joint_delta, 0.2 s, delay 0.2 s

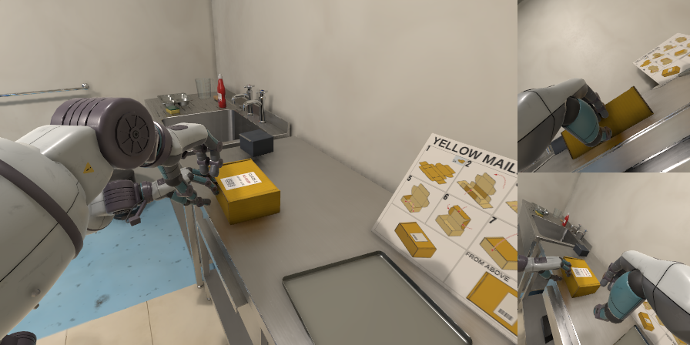R joints 80 72 -49 121 82 -45 5, 674 -231 250, 27 25 -93, 69 62 37, 44, tips 22 26 154, 30 90 154, 6 90 154. L joints 33 13 -32 115 -40 -45 49, 747 24 49, 79 -2 -61, -61 3 -79, 22, tips 21 -37 153, 30 -79 154, 6 -79 155. Torso joints 482. Base. Camera 579 -737 523, 36 81 -46, 91 -41 -2

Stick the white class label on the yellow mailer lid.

R500500500500500500500500t500500500i500500500m500500499 L496502499515505490492501t500501500i500498500m500499500 B500500500
